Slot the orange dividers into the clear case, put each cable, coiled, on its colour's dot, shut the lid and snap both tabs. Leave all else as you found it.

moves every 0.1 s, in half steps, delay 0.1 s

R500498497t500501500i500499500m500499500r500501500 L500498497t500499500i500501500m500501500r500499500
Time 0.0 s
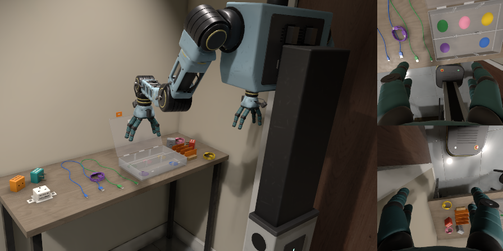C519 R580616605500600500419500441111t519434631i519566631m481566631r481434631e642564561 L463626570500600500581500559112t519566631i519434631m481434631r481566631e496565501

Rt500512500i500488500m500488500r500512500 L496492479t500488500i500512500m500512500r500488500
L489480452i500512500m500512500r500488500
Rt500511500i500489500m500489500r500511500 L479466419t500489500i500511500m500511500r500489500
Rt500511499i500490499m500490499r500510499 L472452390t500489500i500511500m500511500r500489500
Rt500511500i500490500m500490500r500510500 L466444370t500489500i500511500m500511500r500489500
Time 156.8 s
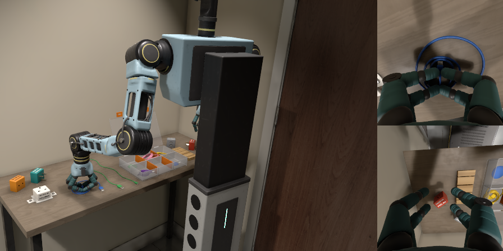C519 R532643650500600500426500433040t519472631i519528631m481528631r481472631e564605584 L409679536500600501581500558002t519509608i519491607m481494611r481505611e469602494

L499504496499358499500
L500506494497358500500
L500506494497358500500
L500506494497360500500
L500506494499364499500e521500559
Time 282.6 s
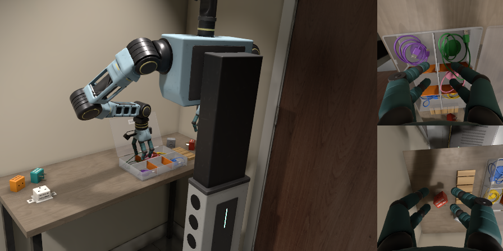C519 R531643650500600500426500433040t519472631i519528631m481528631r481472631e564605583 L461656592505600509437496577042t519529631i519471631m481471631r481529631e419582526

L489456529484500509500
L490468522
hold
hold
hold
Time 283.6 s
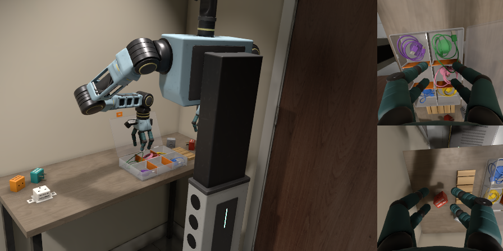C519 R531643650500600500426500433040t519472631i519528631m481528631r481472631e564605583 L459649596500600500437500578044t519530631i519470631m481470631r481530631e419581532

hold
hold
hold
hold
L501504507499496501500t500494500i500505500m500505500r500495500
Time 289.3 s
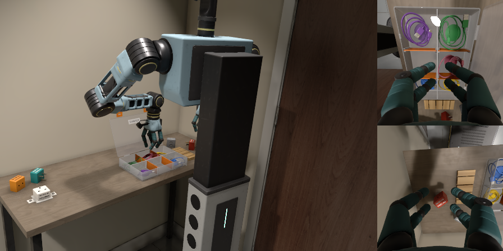C519 R531643650500600500426500433040t519472631i519528631m481528631r481472631e564605583 L476650602499600500429500571015t519516631i519484630m481484631r481515631e432587544

L606532528t500499500i500501500m500501500r500498500
L582542523t500501501i500498501m500498501r500502501
L563544519
L539532510
hold
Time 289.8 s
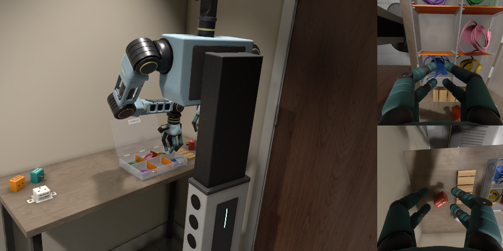C519 R532643651500600500426500433040t519472631i519528631m481528631r481472631e564605583 L496658608499600499429500571013t519515631i519486631m481486631r481514631e447589552

Lr500501500
hold
hold
L499500499
L500502497
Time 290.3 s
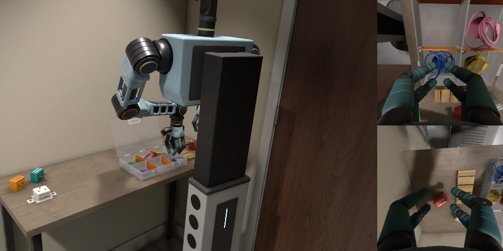C519 R532643651500600500426500433040t519472631i519528631m481528631r481472631e564605583 L497659609500600500429500571013t519515631i519485631m481485631r481515631e448590552

L500514497
L500528497
L500538497
L502542496
L502542496501500499500
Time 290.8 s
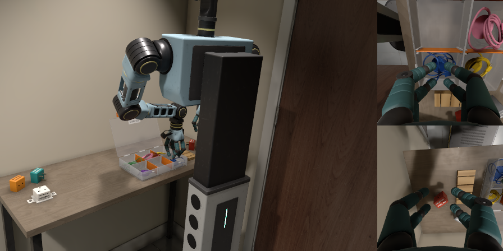C519 R532643651500600500426500433040t519472631i519528631m481528631r481472631e564605583 L497664609500600500429500571013t519515631i519485631m481485631r481515631e449590552

L502538496
L500526497
L500514497
hold
Lt500495500i500504500m500504500r500496500
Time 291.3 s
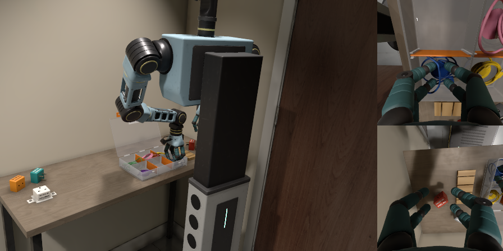C519 R532643651500600500426500433040t519472631i519528631m481528631r481472631e564605583 L497670608500600500429500571013t519515631i519485631m481485631r481515631e452592552

hold
Lt500495500i500504500m500505500r500496500
Lt500495500i500504500m500505500r500495500
Lt500495500i500504500m500505500
Lt500495500i500504500m500505500r500495500
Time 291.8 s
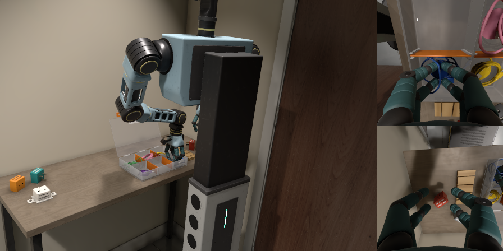C519 R532643651500600500426500433040t519472631i519528631m481528631r481472631e564605583 L497670608500600500429500571002t519508631i519490631m481491631r481510631e452592552

L500498497499500499500t500495500i500504500m500505500r500495500
L500498497497500497500t500495500i500505500m500505500r500495500
L502498496495500494500t500495500i500506500m500506500r500494500
L502498496493500493500i500507499m500506499r500493499
L502496496492500491500i500509499
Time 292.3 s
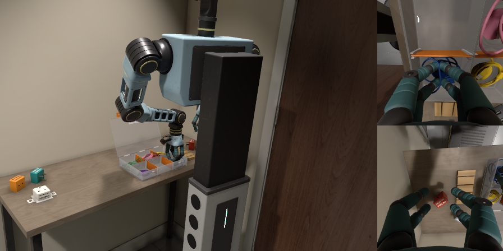C519 R532643651500600500426500433040t519472631i519528631m481528631r481472631e564605583 L498670608503600498429503571000t519505633i519491633m481494633r481507633e452591552

L502496496492500491500t500493497i500509496m500509496r500492496
L502496496492500491500t500489495i500514493m500514493r500486493
L502498496493500493500t500486493i500518490m500519491r500482491
L502498496493500493500m500518491
L503498494493502493500
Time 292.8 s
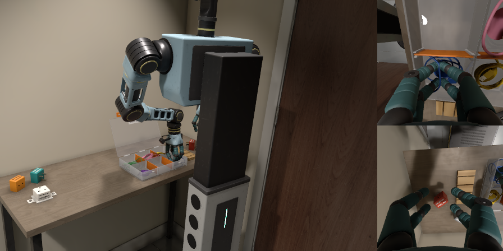C519 R532643651500600500426500433040t519472631i519528631m481528631r481472631e564605583 L498670608509599492430511570000t519504632i519492633m481495633r481506633e452591552

L503496494492500491500
L503498494492500491500
L503498494492500491500
L503500494490500492500
L503500494492500494500
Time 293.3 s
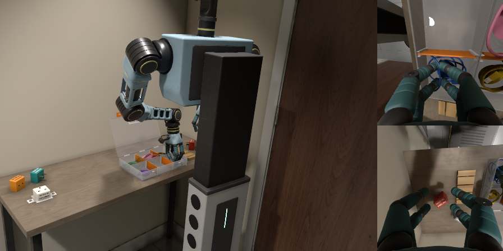C519 R532643651500600500426500433040t519472631i519528631m481528631r481472631e564605583 L499669607515598486431520569000t519503632i519492633m481495633r481506633e452591553

L503500494493500493500
L503500494493500493500
L505500493492500491500
L505500493492500491500
L503500494492500491500
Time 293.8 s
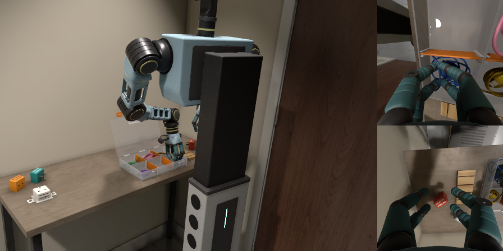C519 R532643651500600500426500433040t519472631i519528631m481528631r481472631e564605583 L500670606520596481432528568000t519503632i519492633m481495633r481506633e454591554

L503500494493500493500
hold
L502500496497500497500
hold
hold
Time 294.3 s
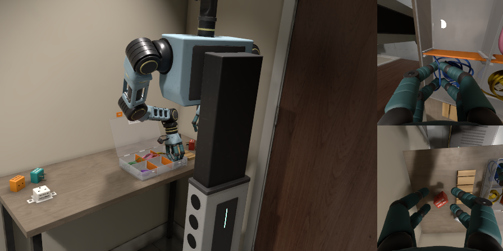C519 R532643651500600500426500433040t519472631i519528631m481528631r481472631e564605583 L501670605523595477433533567000t519503632i519492633m481495633r481506633e454591554

hold
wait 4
L496500498t500490494i500516492m500515492r500485492
L494500500t500498497i500508496m500506496r500494496
Lt500506499i500498498m500496498r500504498
L497498500t500509499i500494499m500492499r500507499
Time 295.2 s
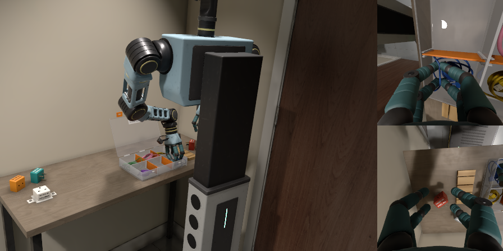C519 R532643651500600500426500433040t519472631i519528631m481528631r481472631e564605583 L500670606524594477433533567000t519506632i519493632m481494632r481507632e454590554

L499486499501500501500t500508499i500493499m500493499
L500470497504500504500t500505500i500495500
L497456497507500507500t500513500i500486500m500486500r500514500
L493448495511500512500t500515500i500485500m500484500r500516500
L486436496516500515500
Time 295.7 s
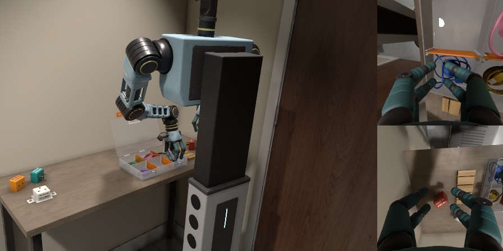C519 R532643651500600500426500433040t519472631i519528631m481528631r481472631e564605583 L499664606520596480432528568027t519522631i519479631m481479631r481521632e451590553

L478426496522500521500
L475424499522500521500
L475432499519500521500
L483454499513500515500
hold
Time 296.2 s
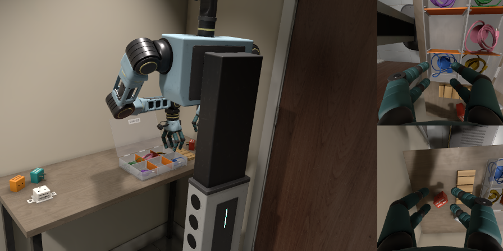C519 R531643650500600500426500433040t519472631i519528631m481528631r481472631e564605583 L494650606506600495429508570040t519528631i519472631m481472631r481528631e442588551

hold
hold
hold
Rt500489500i500511500m500511500r500488500 L487474501503500503500t500507500i500493500m500493500r500507500
Rt500477500i500523500m500523500r500476500 L471446504505500506500
Rt500472500i500528500m500529500r500471500 L453410508512500511500
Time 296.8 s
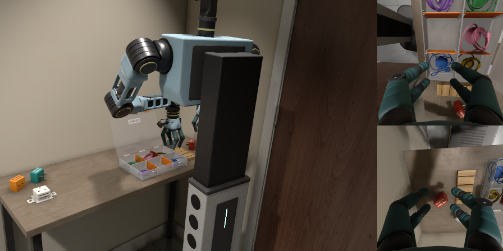C519 R532643651500600500426500433050t519466632i519533631m481532631r481467632e564605583 L493647606504600496429506570046t519531631i519469631m481469631r481531631e440587551

Rt500480499r500479499 L440390511513500515500
Ri500512499m500512499 L428376516516500518500
L418378523516500518500
L408394532517500519500
L399416543517500519500
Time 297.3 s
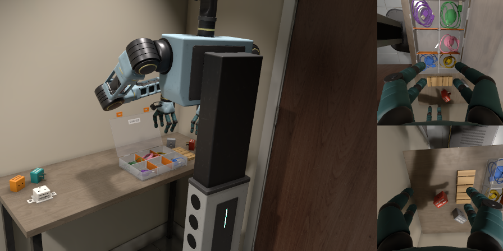C519 R532643651500600500426500433098t519442631i519557631m481557631r481443631e564605583 L479624610494600507429491570053t519535631i519465631m481465631r481535631e429579552

L393442551516500518500
L388464558516500518500
L386480562515500516500
L389488562516500515500
L404490555515500513500
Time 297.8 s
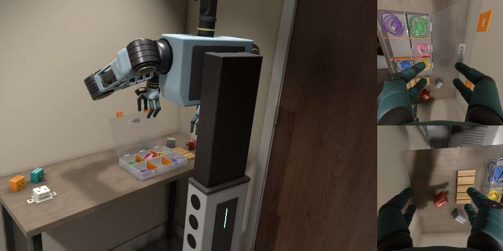C519 R531643650500600500426500433099t519442631i519558631m481558631r481443631e564605583 L456615622482597518432474568054t519535631i519465631m481465631r481535631e421571551

L424494542512500511500
L453496526508500509500
hold
hold
hold
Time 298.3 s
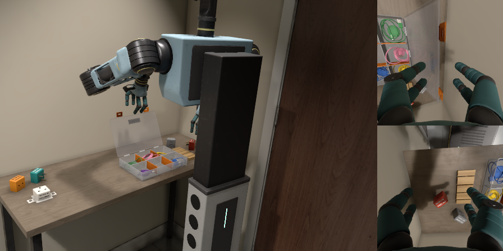C519 R531643650500600500426500433099t519442631i519558631m481558631r481443631e564605583 L444614630476594524433466566054t519535631i519465631m481465631r481535631e419568550

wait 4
R500498497 L503500497
hold
hold
hold
L500522497
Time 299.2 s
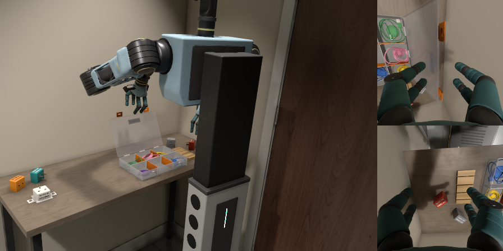C519 R531643650500600500426500433099t519442631i519558631m481558631r481443631e564605583 L444614630476594524434466566054t519535631i519465631m481465631r481535631e419568550

L501546499
L501566499
L503570497
L508564490
L515552484
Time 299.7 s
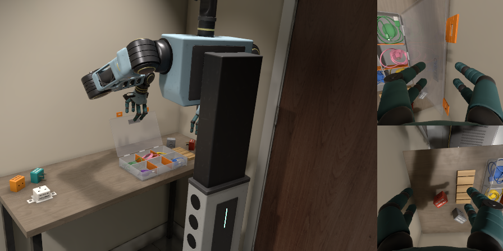C519 R531643650500600500426500433099t519442631i519558631m481558631r481443631e564605583 L444626630476594524433466566054t519535631i519465631m481465631r481535631e421572549

L528524472
L539496459
L546478453
L549472447
L552474447499500499500
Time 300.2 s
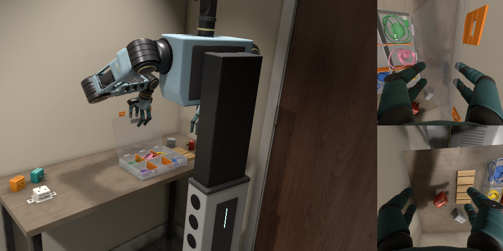C519 R531643650500600500426500433099t519442631i519558631m481558631r481443631e564605583 L452626622476594525434465566054t519535631i519465631m481465631r481535631e421575546

L552478447
L552484447
L552490445
L552500445
L554510443499500499500
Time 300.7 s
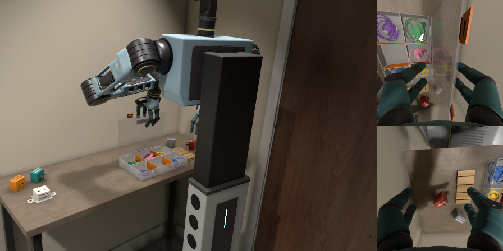C519 R531643650500600500426500433099t519442631i519558631m481558631r481443631e564605583 L463623611476594525433466566054t519535631i519465631m481465631r481535631e422577544

L557530441494500497500
L561546439493500495500
L561564439492500494500
L557576443493500493500
L551584449
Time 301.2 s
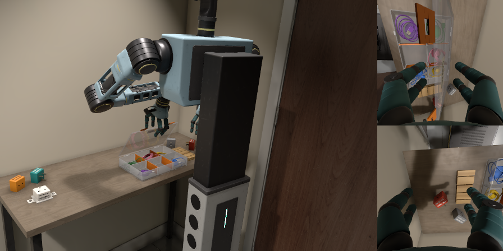C519 R531643650500600500426500433099t519442631i519558631m481558631r481443631e564605583 L474632600479595521433470567054t519535631i519465631m481465631r481535631e425582542

L545588454496500496500
L536586462
L530582468
L525574474
L522566477
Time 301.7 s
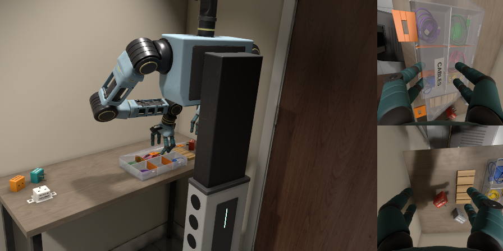C519 R531643650500600500426500433099t519442631i519558631m481558631r481443631e564605583 L483651592480596519432473568054t519535631i519465631m481465631r481535631e431589538

L520556477
L520546477
L521536476
L522528477
hold
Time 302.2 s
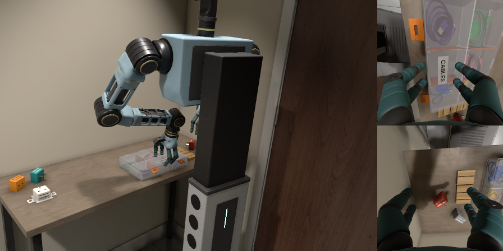C519 R531643650500600500426500433099t519442631i519558631m481558631r481443631e564605583 L486660588481596519432473568054t519535631i519465631m481465631r481535631e434592536

L509508489
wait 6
L500498500
hold
hold
R468502488 L497470500497500497500
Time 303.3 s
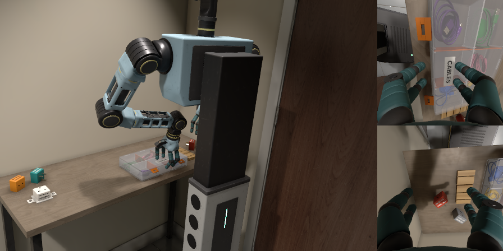C519 R531643650500600500426500433099t519442631i519558631m481558631r481443631e564605583 L488662586481596519432473568054t519535631i519465631m481465631r481535631e436593535

R444504480 L494448503495500494500
R443504482e512500522 L494448503
R465502488e560496548
Re598488573
Re608476586
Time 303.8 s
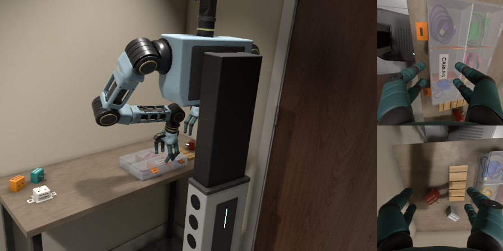C519 R523644648501600501426501433099t519442631i519558631m481558631r481442631e569605589 L487655587484597517431476569054t519535631i519465631m481465631r481535631e433591536

Re606464593
R503498497499498501500e597452598
R502498496e587440602
Re576430604
Re564422604
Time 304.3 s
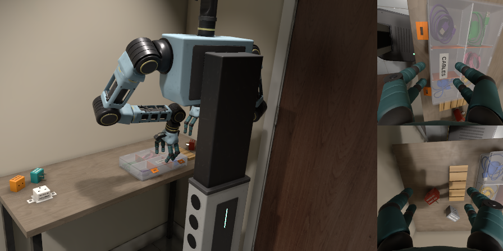C519 R523644648501600501427501432099t519442631i519558631m481558631r481442631e585598605 L487655587483597517431476569054t519535631i519465631m481465631r481535631e433591536

Re550416600 L500498497
R500500497499500501500 L501500501t500495500i500505500m500505500r500495500
R501504499
Lt500495500i500505500m500505500r500495500
Lt500495500i500505500m500505500r500495500
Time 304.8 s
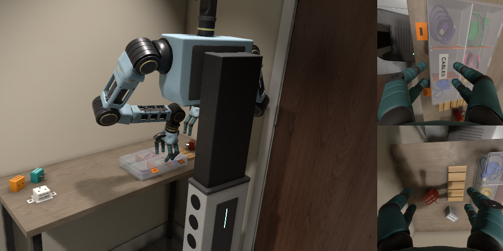C519 R522644647500600500427500432099t519442631i519558631m481558631r481442631e590593612 L487655587483597517431476569046t519531631i519469631m481469631r481531631e433591536

R500500497 Lt500495500i500505500m500505500r500495500
Lt500495500i500505500m500505500r500494500
Lt500495500i500505500m500505500r500494500
Lt500495500i500505500m500505500r500494500
Lt500495500i500505500m500505500r500494500
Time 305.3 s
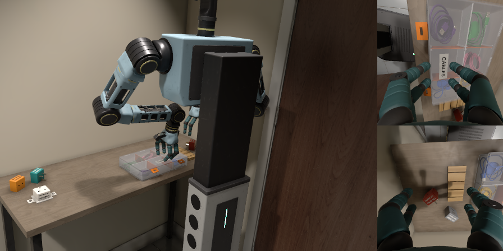C519 R522644647500600500427500432099t519442631i519558631m481558631r481442631e590593612 L487655587483597517431476569031t519523631i519476631m481476631r481523631e433591536

Lt500495500i500505500m500505500r500494500
Lt500496500i500505500m500505500r500494500
Lt500496500i500505500m500505500r500494500
Lt500496500i500505500m500505500r500494500
Lt500496500i500505500m500505500r500494500
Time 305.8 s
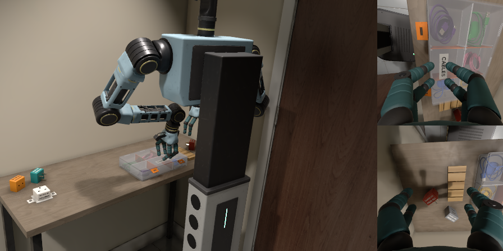C519 R522644647500600500427500432099t519442631i519558631m481558631r481442631e590593612 L487655587483597517431476569018t519516631i519483631m481483631r481515631e433591536

Lt500496500i500505500m500505500r500494500
Lt500496500i500505500m500505500r500494500
Lt500496500i500505500m500505500r500494500
Lt500495500i500505500m500505500r500494500
Lt500495500i500505500m500505500
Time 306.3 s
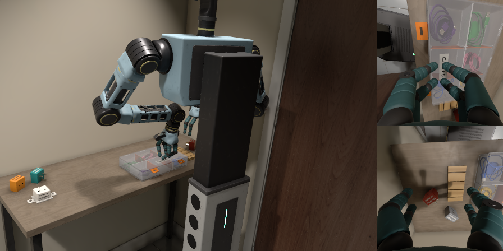C519 R522644647500600500427500432099t519442631i519558631m481558631r481442631e590593612 L487655587483597517431476569006t519511631i519489631m481489631r481507632e433591536

Lt500495500i500505500m500505500 B500502500
Lt500497500i500503500r500498499 B500511500
Lt500497499i500506498m500507498r500493497 B500524499
Lt500493497i500511495m500512495r500488494 B500534499
Lt500495498i500508496m500509496r500491496 B500532500
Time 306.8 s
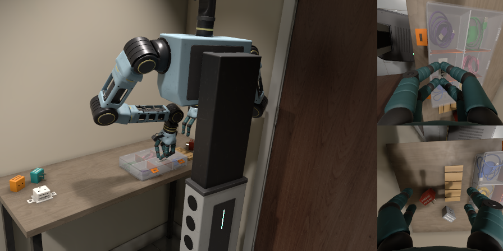C519 R517645643500600500427500432099t519442631i519558631m481558631r481442631e583594607 L481655583483597516431476569000t519506631i519494631m481493632r481505632e426591531

Lt500497499i500505498m500506497r500494497 B500519500
Lm500505497r500495497
L515498508
Lt500498499
hold
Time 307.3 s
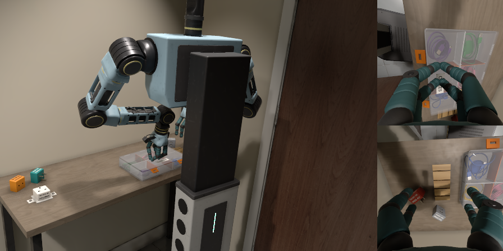C519 R513645640500600500427500432099t519442631i519558631m481558631r481442631e580593604 L478655580483597517431476569000t519506631i519494631m481493631r481505631e423591529

Li500505498m500505498
Lr500495498
Li500504498
Lm500504498
hold
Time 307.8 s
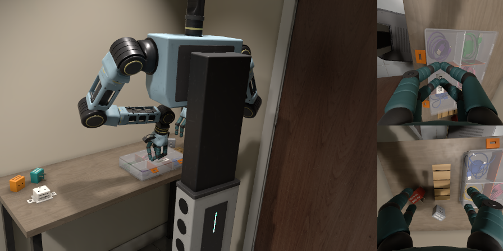C519 R512644640500600500427500432099t519442631i519558631m481558631r481442631e580593604 L477655579483597517431476569000t519506631i519494631m481493631r481505631e423591528

Lr500496498
hold
hold
R472502490 L502500493499510501500
R441506483 L503500489496522504500
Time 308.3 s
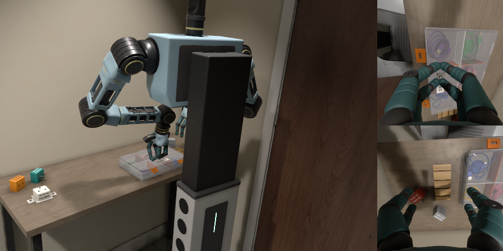C519 R512644640500600500427500432099t519442631i519558631m481558631r481442631e580593604 L477655579483597517431476569000t519506631i519494631m481492631r481505631e423591529

R402510473500498500500 L506498483493540507500
R374512466 L507498478491552508500
R358514459500496500500 L508498473490562509500m500504498
R351516457 L508500471488566511500t500498499
R349516456501496501500 L510500469487570509500
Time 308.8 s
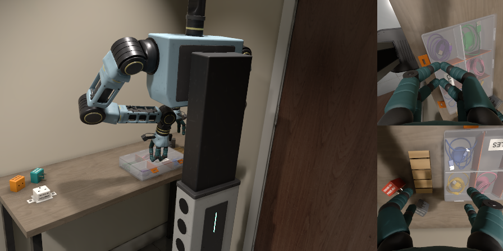C519 R487648633501600500428501431099t519442631i519558631m481558631r481442631e558598606 L478655575484597517463478590000t519506631i519494631m481492631r481505631e421588532

R351516457 L511498468487570509500
R352514459 L513498469487570509500
R359514461500498503500 L513498469488570511500
R381512465500498503500 L511500471488570511500
R411508473 L511500471488570511500i500503498r500497498
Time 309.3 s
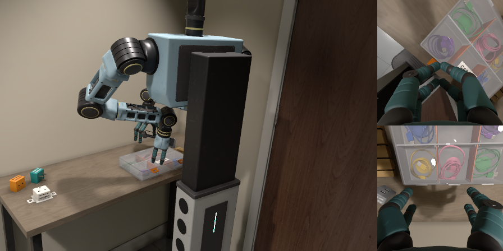C519 R459651626501600500429501430099t519442631i519558631m481558631r481442631e535596605 L481655569485597516509485599000t519507631i519494631m481492631r481505631e419585535

R447504483501498501500 L511498471488570511500m500503498
L514498471488570511500t500499499
R494500497 L513498472488568511500
L511502474488560508500
L509512481490546507500t500498499
